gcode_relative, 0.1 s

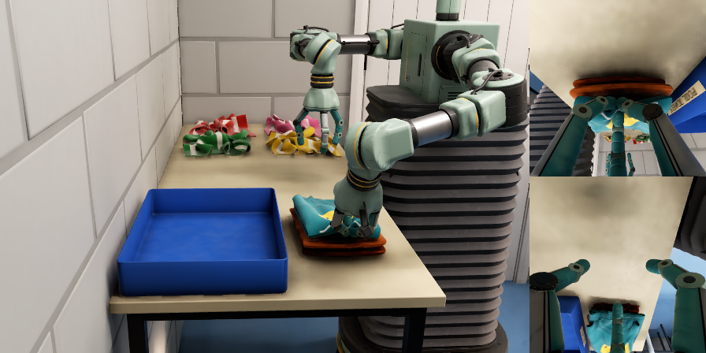R 391 151 140, 0 0 -100, -88 48 0, 90, tips 0 -53 147, 46 27 146, -46 26 146. L 391 551 66, 1 -50 -87, 88 42 -23, 3, tips 0 6 147, 7 -6 147, -12 -6 144. Base. Camera 619 1540 506, -6 -95 -31, -100 6 1

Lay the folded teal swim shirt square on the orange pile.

T1 G91 G1 X0.0 Y0.0 Z0.0 A0.0 B0.0 C0.0 S90.5
T2 G91 G1 X0.0 Y0.0 Z0.0 A0.0 B0.0 C0.0 S68.3
T2 M100 (thumb) 0.0 5.4 -0.7
T2 M100 (index) 8.5 -5.3 -0.7
T2 M100 (middle) -7.2 -4.3 -0.6
